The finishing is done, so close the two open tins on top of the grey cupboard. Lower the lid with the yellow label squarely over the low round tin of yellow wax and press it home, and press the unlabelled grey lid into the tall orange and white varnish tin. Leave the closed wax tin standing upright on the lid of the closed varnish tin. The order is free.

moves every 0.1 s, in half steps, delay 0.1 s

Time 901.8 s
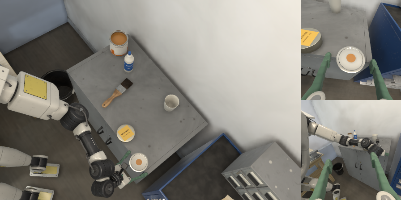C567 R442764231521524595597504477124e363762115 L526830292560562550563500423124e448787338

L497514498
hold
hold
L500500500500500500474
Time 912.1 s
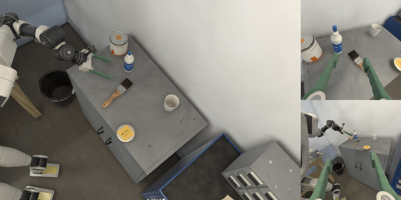C567 R442764231521524595597504477124e363762115 L485795404576565507509501400080e368762440

L522516412497516500507
L519514430498514499500
L514510453500510500500
L510506465500506500500
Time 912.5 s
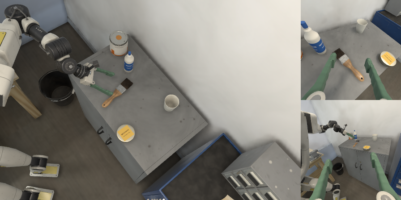C567 R442764231521524595597504477124e363762115 L489799386576565499498501400095e380752444

L511504471498506499500
L511506471497506500500e522502497
L511508471499506502500e525524493
L512508467500506500507e526546484
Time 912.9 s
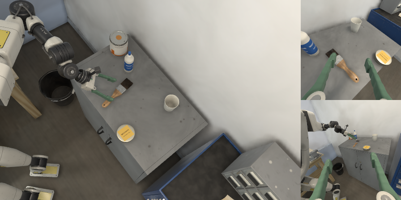C567 R442764231521524595597504477124e363762115 L491800379576565495493500400095e387747444

L515510456500506500500e533582472
L519512444500508500500e543594462
L522514437500510500508e548580458
L526518424500512500500e555572451
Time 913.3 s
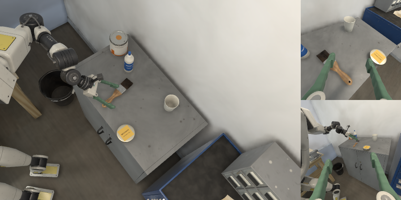C567 R441764231521524595597504477124e363762115 L494802370575565491488500401102e394762438

L531520411500514500507e564572440
L531522404500516500500e563570434
L531522404500516500506
L530522408500514500500
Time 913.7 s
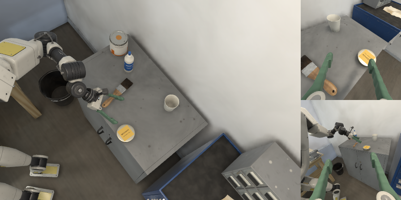C567 R442764231521525595597504477124e363762115 L501807351574565483478500402116e407778425

L527518416500514500500
L520514435500512500500
L514508458498508499500
L505504479
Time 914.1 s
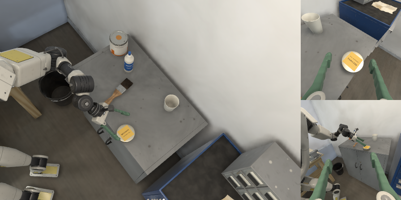C567 R442764231521524595597504477124e363762115 L506811333572565476468501405122e417787412

hold
hold
hold
hold
